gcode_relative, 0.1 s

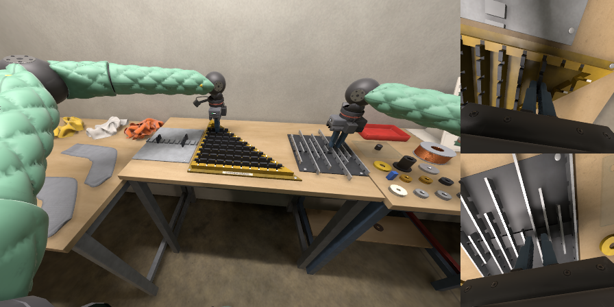R 711 -368 41, 0 -1 -100, -1 -100 1, 16. L 795 141 34, 0 0 -100, 100 0 0, 6. Base. Head 6 39. Camera 148 7 414, 77 9 -63, 11 -99 0

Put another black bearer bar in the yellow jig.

T2 G91 G1 X-0.1 Y-0.1 Z-2.3 A0.0 B0.0 C0.0 S0.0
